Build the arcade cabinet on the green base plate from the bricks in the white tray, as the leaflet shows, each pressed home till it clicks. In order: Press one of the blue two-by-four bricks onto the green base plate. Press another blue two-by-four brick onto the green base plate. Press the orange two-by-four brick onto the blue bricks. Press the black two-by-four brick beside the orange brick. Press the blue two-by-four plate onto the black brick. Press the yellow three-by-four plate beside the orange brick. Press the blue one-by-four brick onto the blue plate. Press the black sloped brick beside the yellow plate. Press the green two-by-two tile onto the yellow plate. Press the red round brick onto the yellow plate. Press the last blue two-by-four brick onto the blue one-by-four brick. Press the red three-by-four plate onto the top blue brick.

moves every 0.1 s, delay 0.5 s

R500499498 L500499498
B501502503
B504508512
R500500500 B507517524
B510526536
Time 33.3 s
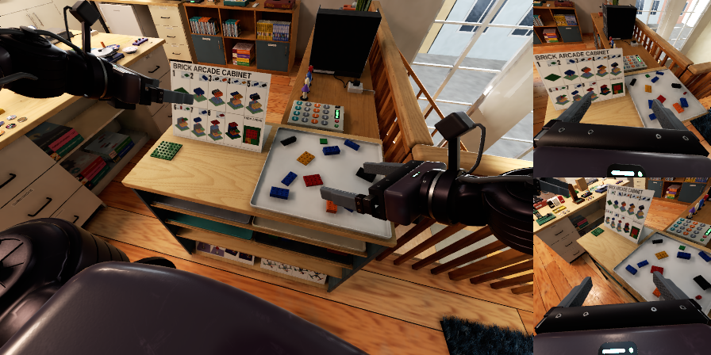C551 R537575309448558563581510558110e627565227 L447559359549554569582498443110e377550251 E525551

L495502503 B513533547
B515539556
B516544564
B517548569
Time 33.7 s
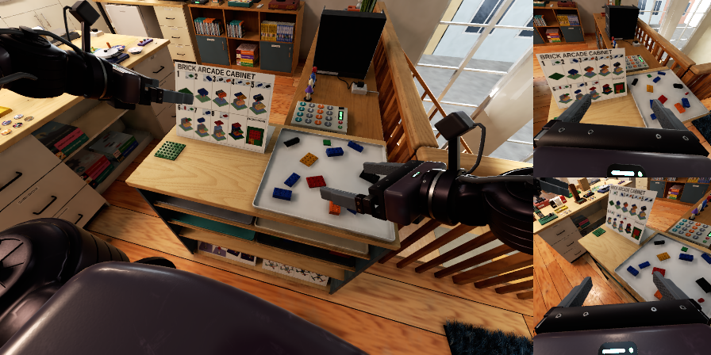C551 R536575310448558563581510558110e626565226 L447559359549554569582499443110e377550253 E525551

B518551573
B519553575
B519553575
B518551573
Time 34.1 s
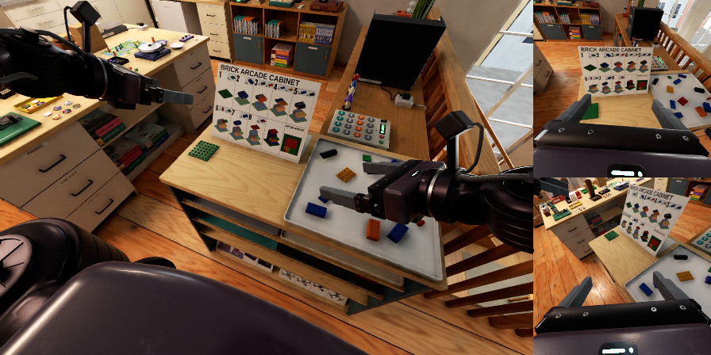C551 R537575310448558563581510558110e628565222 L447560359549554569582498443110e379550252 E525551

B517547568
B516543562
B514538555
B512531545
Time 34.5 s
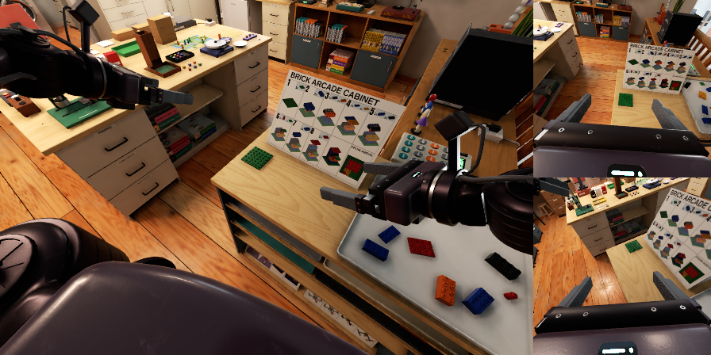C551 R537575309448558563581510558110e629565220 L447559359549554569582498443110e380550252 E525551

B510523534
B507515523
B503507511
hold
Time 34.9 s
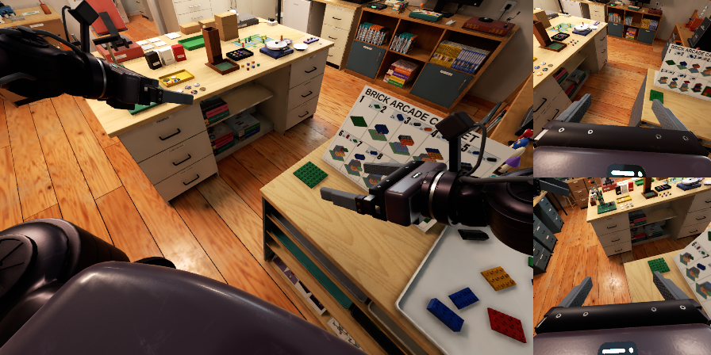C551 R537575309448558563581510558110e629565221 L448559358549554569582498443110e380550251 E525551

hold
hold
hold
hold
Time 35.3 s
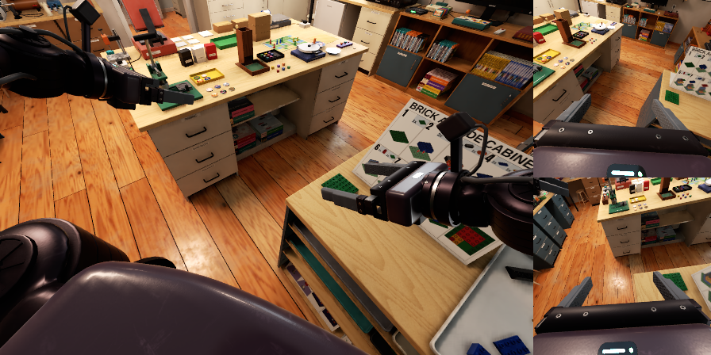C551 R537575309449559563581510558110e628565224 L448560358549554569582498443110e379550250 E525551

hold
hold
hold
hold
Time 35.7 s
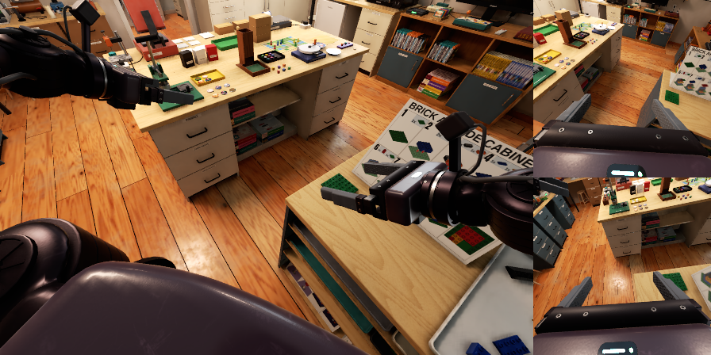C551 R537575309448558563581510558110e626565227 L447559359549554569582499443110e377550252 E525551

hold
E489500
E465500
E432500
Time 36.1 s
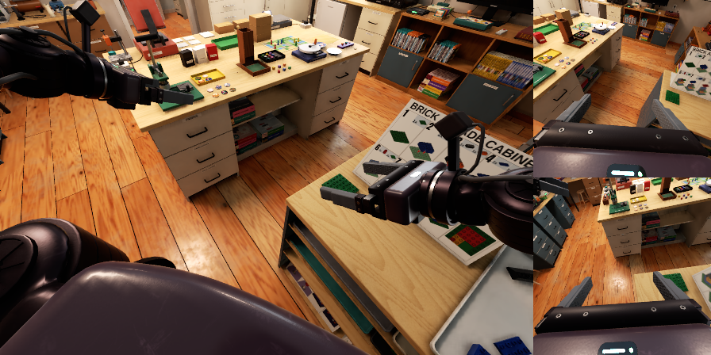C551 R537575309448558563581510558110e627565227 L447559359549554569582498443110e378550251 E525551

E399500
E376500
E365500
E370500
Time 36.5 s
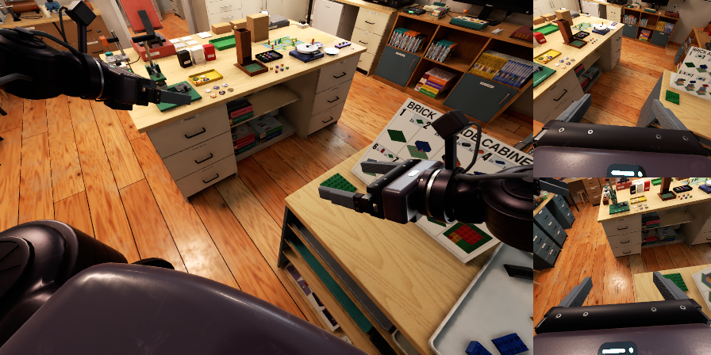C551 R535575310447558561580510560110e627565230 L444559357547554570583498445110e377550248 E524551

E388500
E418500
E453500
hold
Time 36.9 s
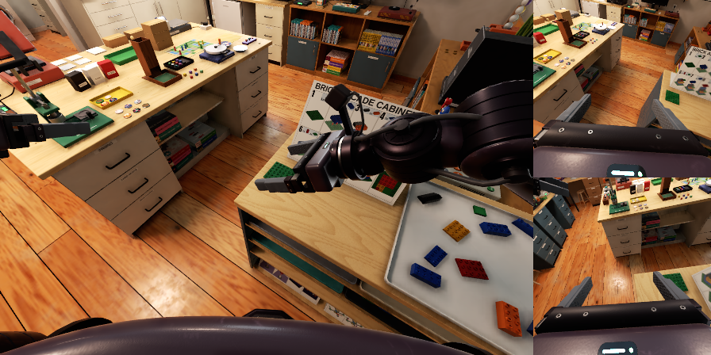C551 R498575317426558533547510588110e615565283 L396559321513554583599498486110e381550193 E499551

hold
hold
hold
hold
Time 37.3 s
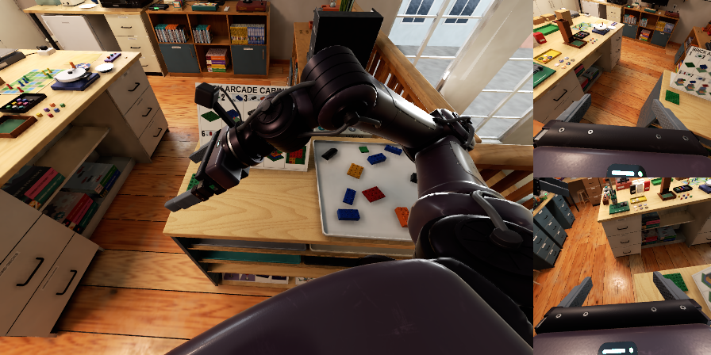C551 R459575306419558496502510600110e579565329 L366559264474554580595498532110e411550143 E472551

hold
R506506507502500498500 L506506504501502500500
R511514515505500495500 L512514509503505500500
R518522524506500492500 L517522513504508500500
R523526529507500490500 L521527517505509501500
R529528533508500489500 L525532520506511501500
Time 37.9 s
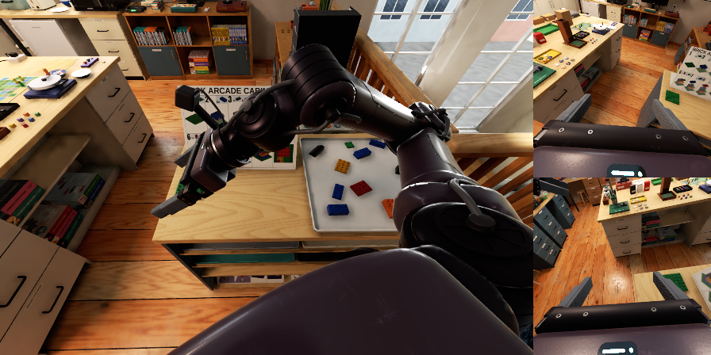C551 R456575304419558492498510600110e575565332 L365559258470554579593498536110e415550139 E469551

R533527534507500489500 L526535521507512500500
R537526533506500489500 L527537522507513500500
R539524532505500489500 L527537522507513500500
R541523530504500490500 L526537521507512500500
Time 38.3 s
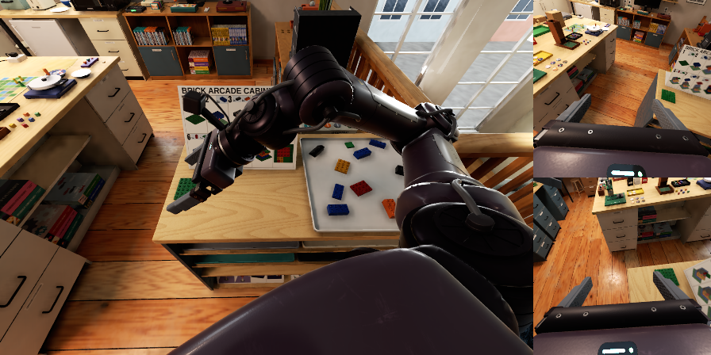C551 R460581311424564496498504600110e579565331 L369566261476551583596497529110e417551138 E469551

R543521528504500491500 L526537521507512500500
R545519525503500491500 L527536521507512501500
R547518521501500491500 L527536520507512501500
R549517518500501492500e510493490 L527537520506513500500e466509533
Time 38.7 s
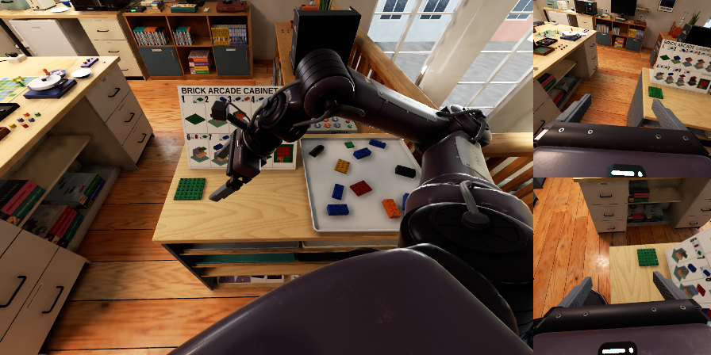C551 R473593326435576503497493600110e588563326 L380581271492542590599496511110e416551139 E469551

R550516515500501494460e522481474 L526536520506513500500e465509539
R551517511500500496460e524472468 L523532518506511500500e467505543
R552516508499500496460 L521528514505509500500e472504543
R551517503498500496460 L517523511504507500500
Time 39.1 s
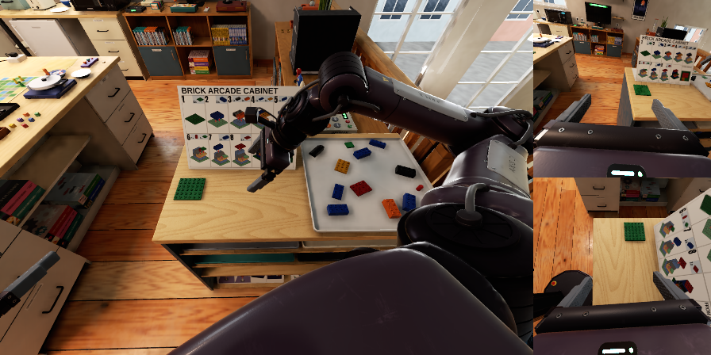C551 R492603339447584508496488599110e599558318 L391598282509532594600496492110e405551146 E469551

R550519499498500497460 L511514508503505500500
R547522494497500499469e510481472 L506508504502503500500
R546524490497501500500
R543527486497501501500 L501499499
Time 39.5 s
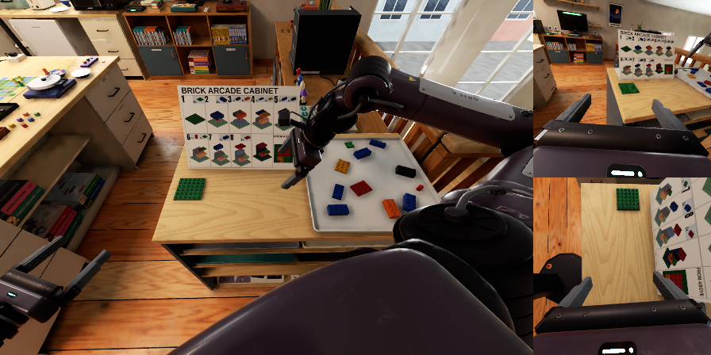C551 R514611346456589508495489599106e610549305 L402613291527523593596499473110e390553162 E469551

R539530483496500501500
R533531482497500502500
R526529482498500503500
R519524484498500503500
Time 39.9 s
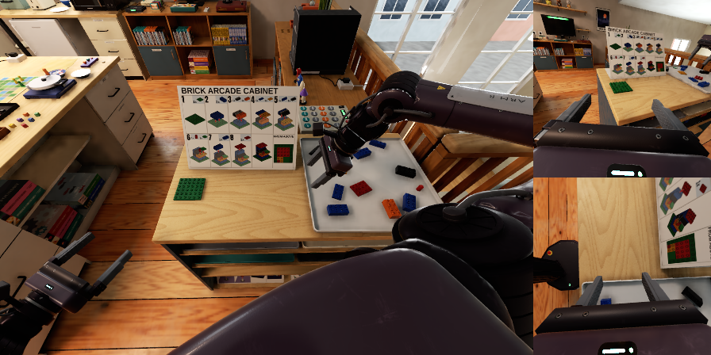C551 R536620346459591504494493600070e616539292 L407621295535519592594500465110e383556173 E469551

R513517487498500502500
R507508493
hold
hold
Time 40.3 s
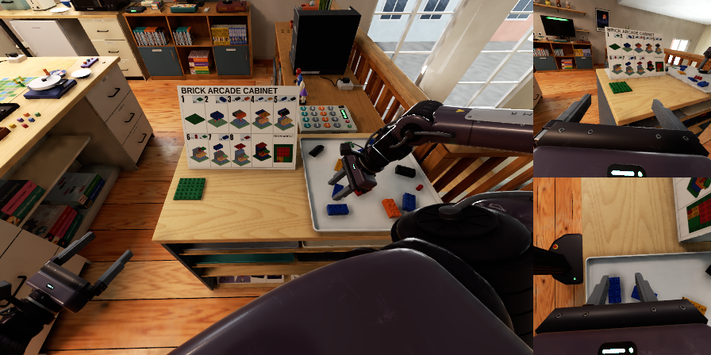C551 R553633340457590500495498600046e617532284 L407621295535519592594500465110e383556173 E469551

hold
hold
hold
R500499498 L500499498
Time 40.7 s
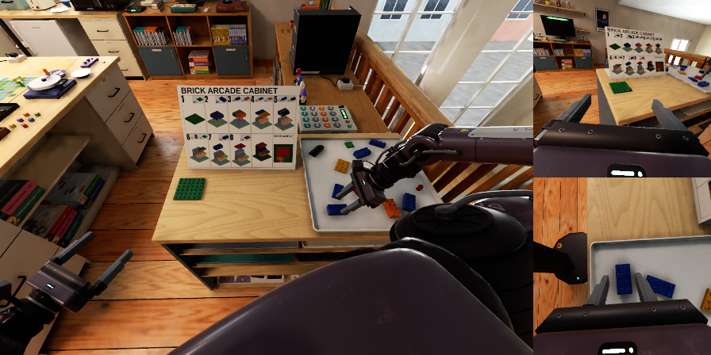C551 R559641335454589498495500600046e617531283 L407621295535519592594500465110e383556173 E469551

hold
L500499498
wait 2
R499510500
R498520501
R498520501
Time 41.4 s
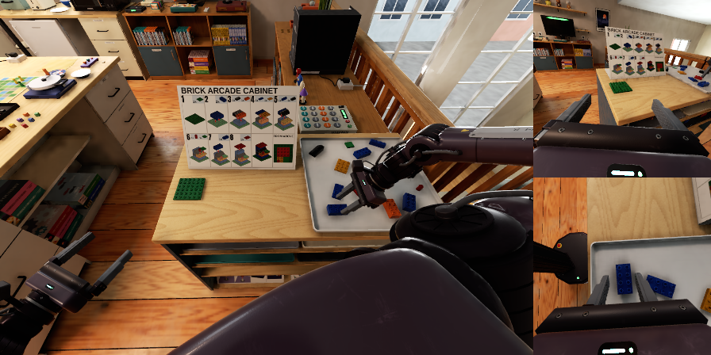C551 R559640335455589498495500600046e617530283 L407621295535519592594500465110e383556173 E469551

R499515501
R499508500
hold
hold
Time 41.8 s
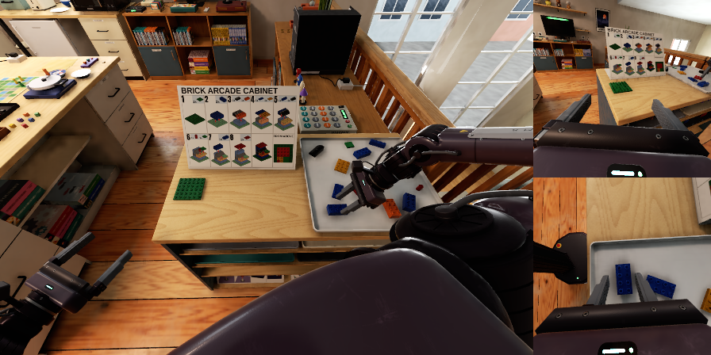C551 R559642335455589498495500600046e617531284 L407621295535519592594500465110e383556173 E469551

R501499498500500500460
R501499499500500500460
R500499499500500500460
hold
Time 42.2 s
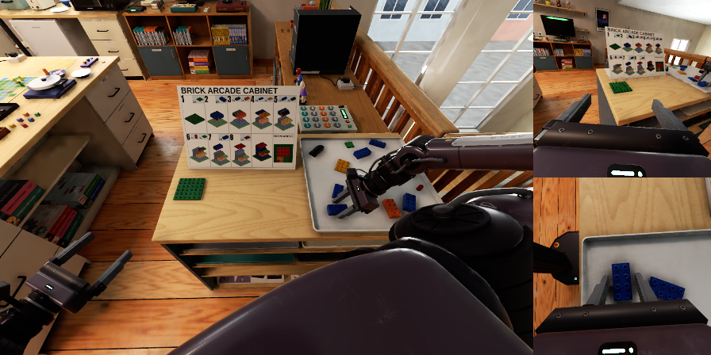C551 R558649336455589497495500600046e616535288 L407621295535519592594500465110e383556173 E469551

R500499499501500500460
R500499499501500500469
hold
R500500499
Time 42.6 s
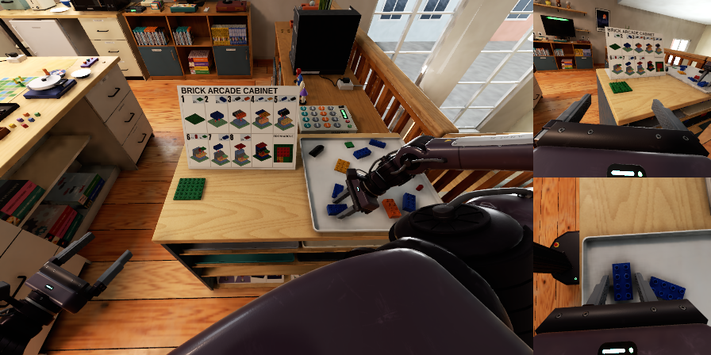C551 R558649336455589498495500600046e616535288 L407621295535519592594500465110e383556173 E469551

hold
hold
hold
hold
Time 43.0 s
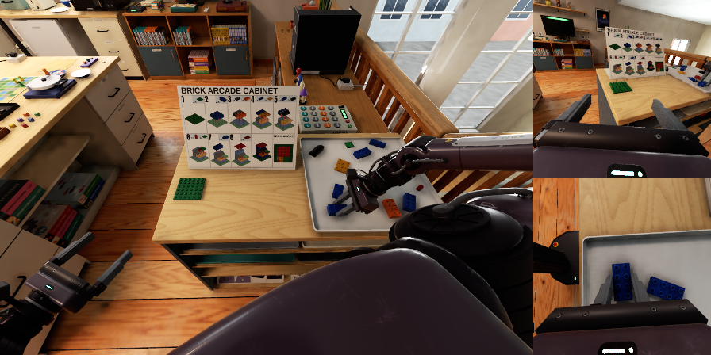C551 R558649336455589498495500600030e616534288 L407621295535519592594500465110e383556173 E469551

R500487499e501499494
R497475500e503495487
R484471501
R470474503
R458482506
R452491507
R450497508500501501500
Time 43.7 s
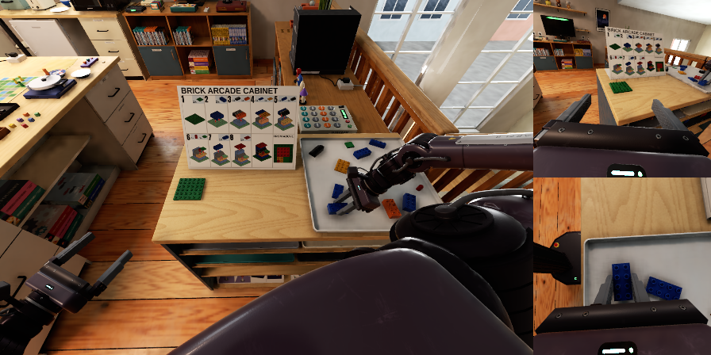C551 R558646336455589498495499600030e617534286 L407621295535519592594500465110e383556173 E469551

R450499507500501501500
R449500506
R449500507
R450500507
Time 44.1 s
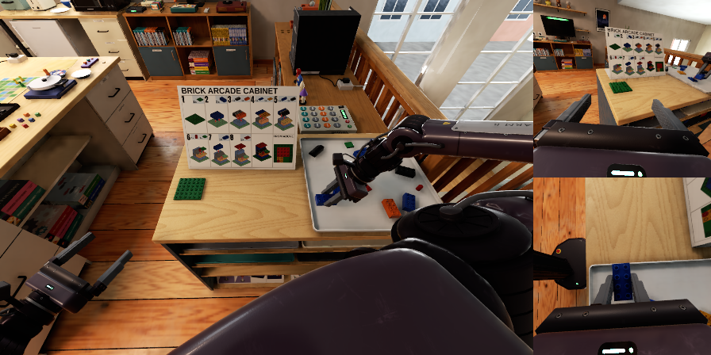C551 R543636338455589498495500600030e617535287 L407621295535519592594500465110e383556173 E469551

R450500507
R450500507500501500500
R450500507e463526532
R450500506
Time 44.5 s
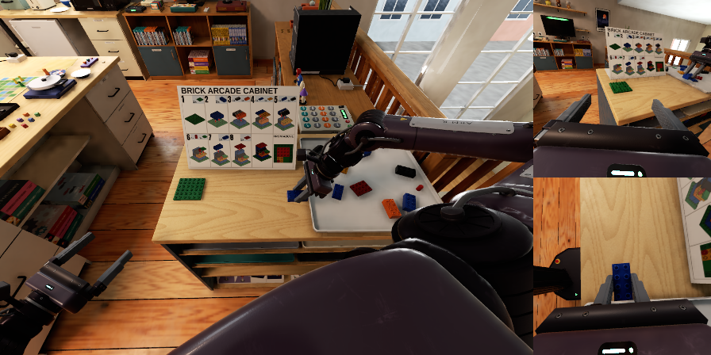C551 R520636341454589498496500600030e612547301 L407621295535519592594500465110e383556173 E469551

R450500506
R450500506
R450500507
R451500507501501500500
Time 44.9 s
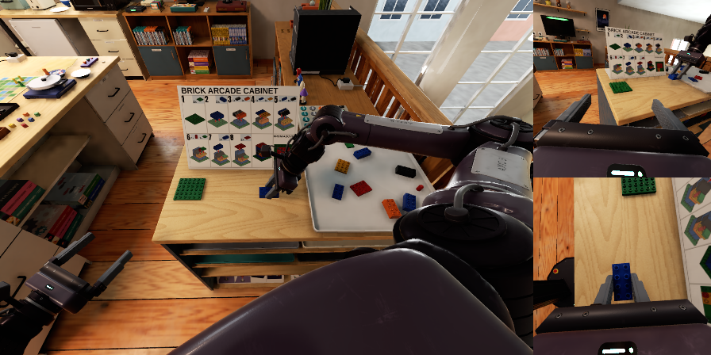C551 R498637344454589498497500600030e600562316 L407621294535519592594500465110e384556173 E469551

R451500507
R451500507
R451500507
R451501507
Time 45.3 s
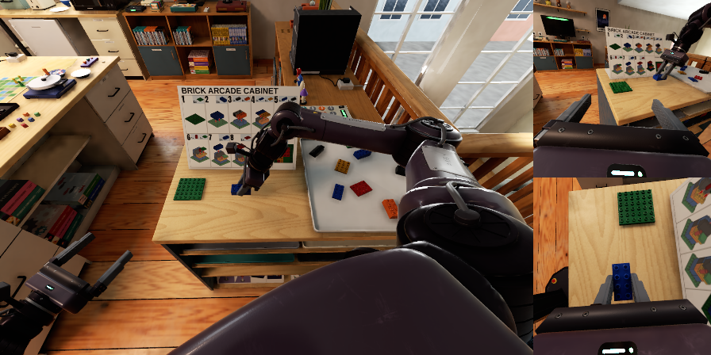C551 R475637347454589498496500600030e581571328 L407621294535519592594500465110e384556173 E469551

R453503507500501501500
R459508506
R468511505
R482514502
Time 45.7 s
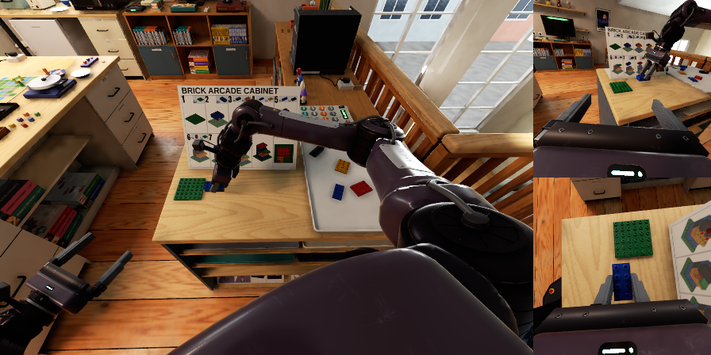C551 R453638350455589499497500600030e559575334 L407621294535519592594500465110e384556172 E469551

R494514501
R500508500
R502502500
hold
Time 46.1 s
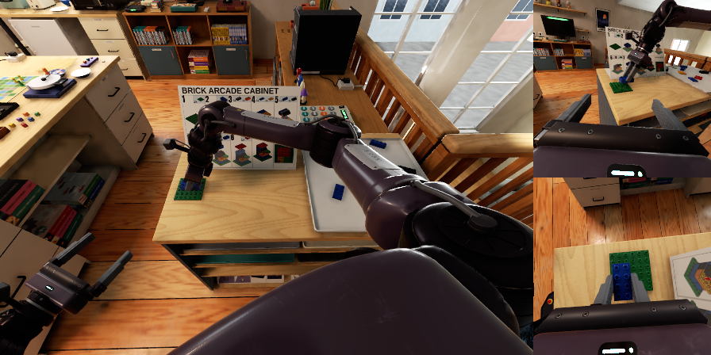C551 R433641353455589499498500600030e538575334 L407621294535519592594500465110e384556172 E469551

hold
hold
hold
R503499499
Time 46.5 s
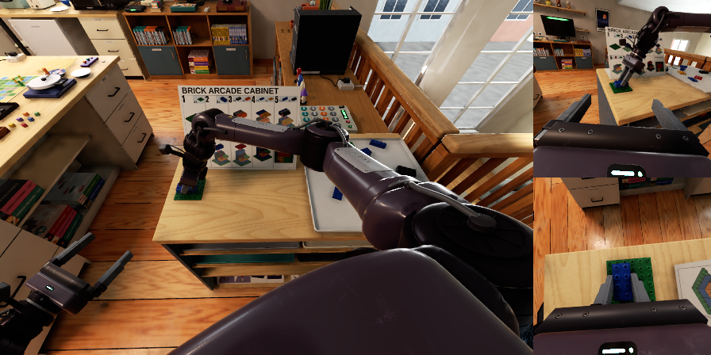C551 R429645353454589499498500600030e532576332 L407621294535519592594500465110e384556172 E469551

hold
hold
hold
hold
hold
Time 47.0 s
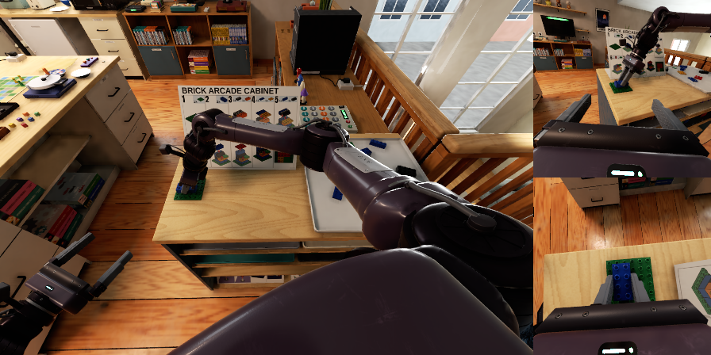C551 R429645353454589499498500600030e532577332 L407621294535519592594500465110e384556172 E469551

R502499500
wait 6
R501502499
R501505498500500499500
R501505498
R501502499
R502502500
R502502500
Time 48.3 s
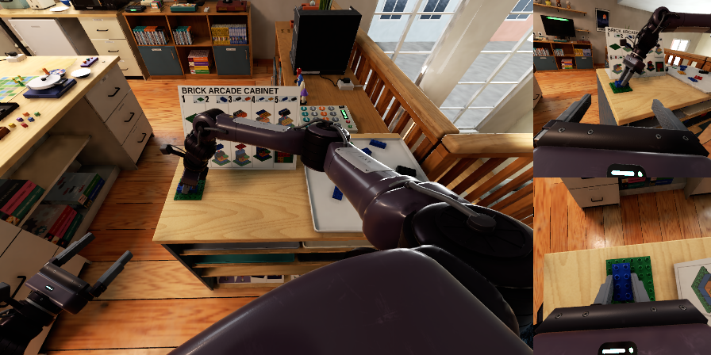C551 R430645354454589499498500600030e533577332 L407621294535519592594500465110e384556172 E469551

R503506500
R503511499500500499500
R504515499500500498500
R505519499
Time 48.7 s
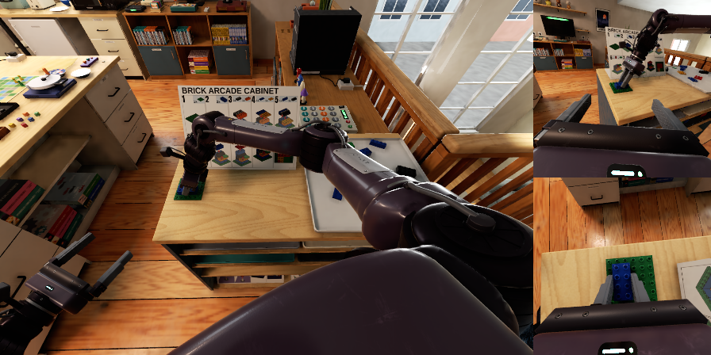C551 R429648353455589499498500600030e532577332 L407621294535519592594500465110e384556172 E469551

hold
R504515499500500497500
hold
hold
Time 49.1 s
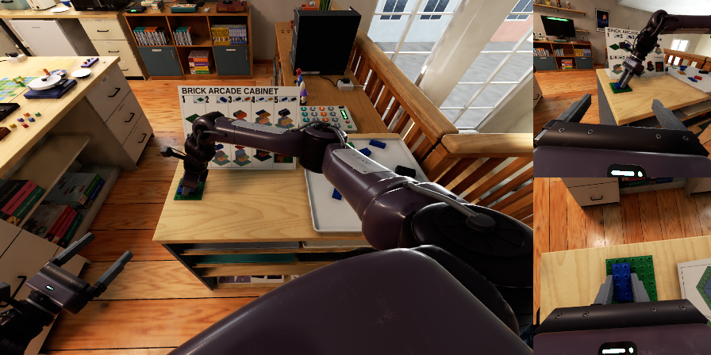C551 R429648354455589499498500600030e531577332 L407621295535519592594500465110e384556173 E469551

hold
R503508499500500498500
R502501499500500499511
R501500499500500500500
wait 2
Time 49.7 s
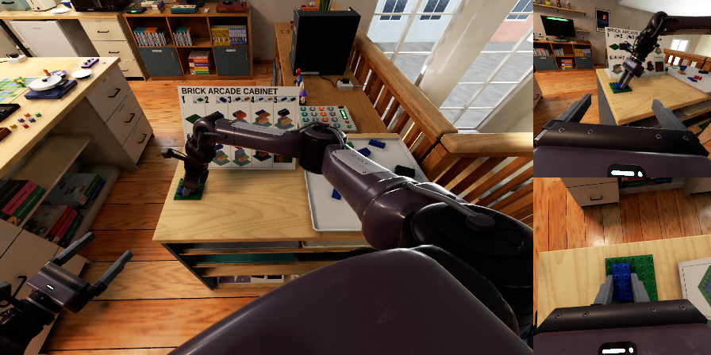C551 R429649354454589500498500600030e530578333 L407621295535519592594500465110e383556174 E469551

hold
hold
R502499500
hold
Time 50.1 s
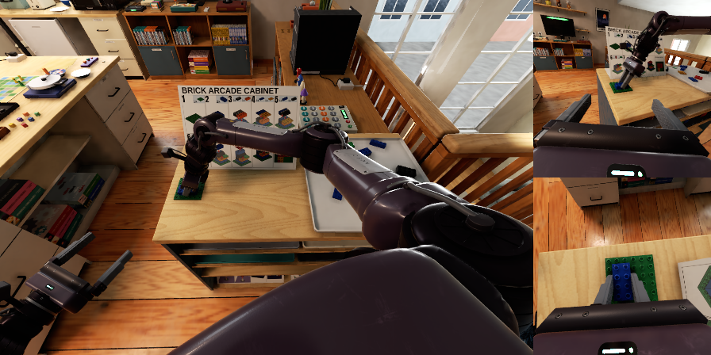C551 R429649353454589500498500600032e532578332 L407621294535519592594500465110e384556173 E469551

hold
R502486499
R504472500500501500537
R515466504500505500500
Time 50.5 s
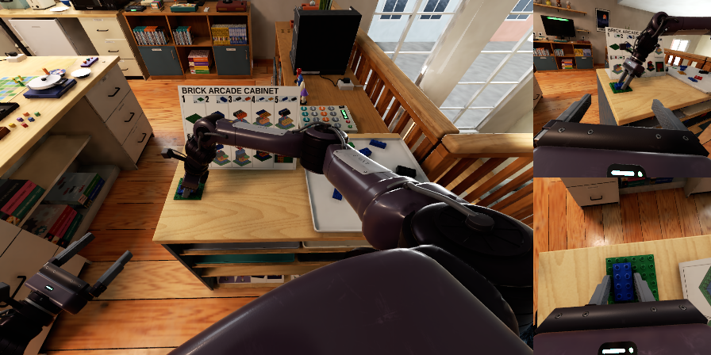C551 R429649353455589500498500600041e532578332 L407621294535519592594500465110e384556172 E469551

R529469507500508500500
R542477512500509501500
R550487514500510501500
R553495514500510501500
R553499514500510501500
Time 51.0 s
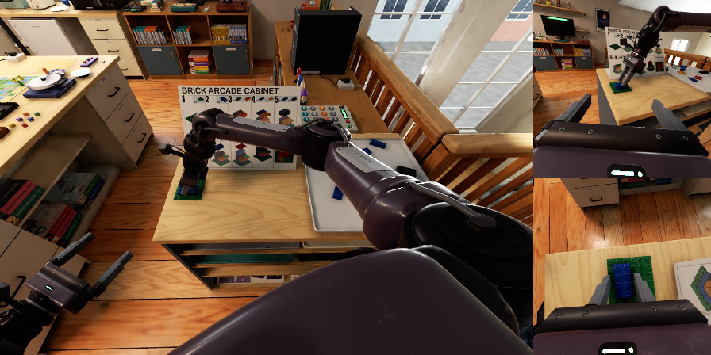C551 R430643353454589500499499600041e533576333 L407621294535519592594500465110e384556172 E469551

R552500514500510500500
R552499514500510500500
R553500514500509500500
R553500515500509501500
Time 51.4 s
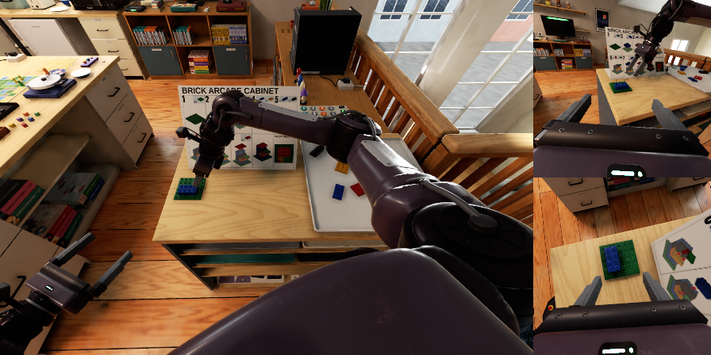C551 R446633358454589507513499599078e550573335 L407621294535519592594500465110e384556172 E469551

R553500515500510501500
R553500514500510501500
R553500514500510500500
R553499514500510500500
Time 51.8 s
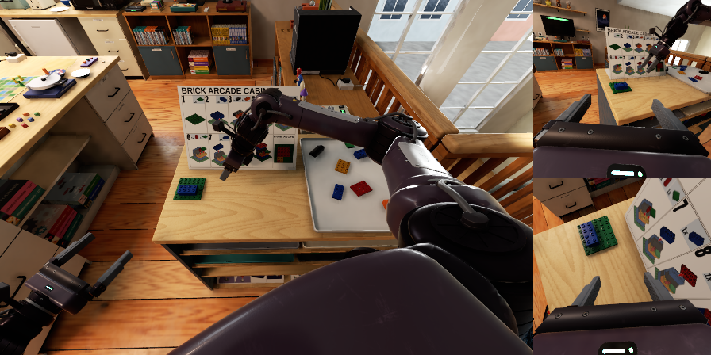C551 R469633365455588514528499596078e571572332 L407621294535519592594500465110e384556172 E469551

R553499514500510501500
R553500513500510501500
R553500514501510500500
R553500514501510500500
